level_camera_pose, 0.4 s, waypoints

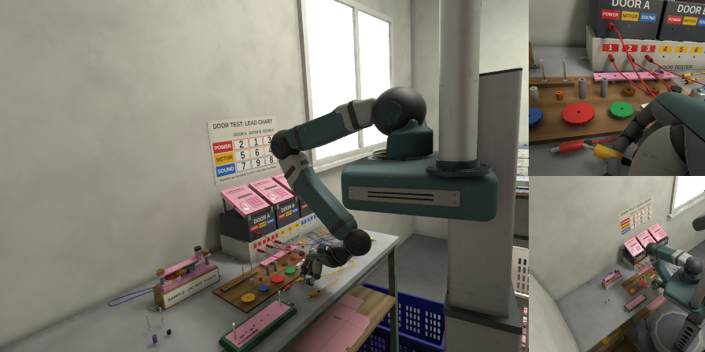R 75 509 839, -56 82 -11, -20 -1 98, 0, tips 18 36 106, 19 56 108, 7 44 63. Camera 527, -2 18 98, 99 10 0
R519627460444582489480499598000t500500500i500500500m500500500

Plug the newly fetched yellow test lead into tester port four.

R523616466441581493495505600000t500509495i502491495m500500499
